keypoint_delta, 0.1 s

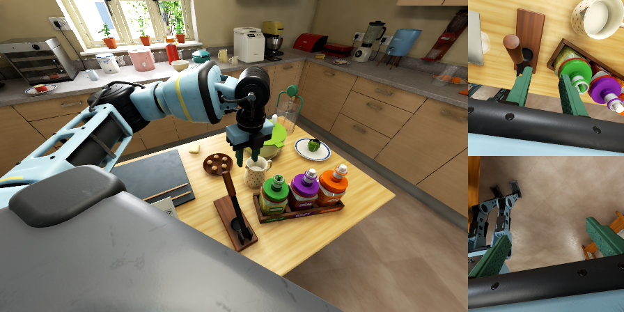R 519 272 -68, -10 97 -20, 90 0 -44, 110. L 40 332 327, 0 100 0, 90 0 44, 40. Base. Head 26 44. Camera 623, 0 70 72, 100 0 0

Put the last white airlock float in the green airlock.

R500500500500500500500500500 L444497497499501500502501495 B500500500
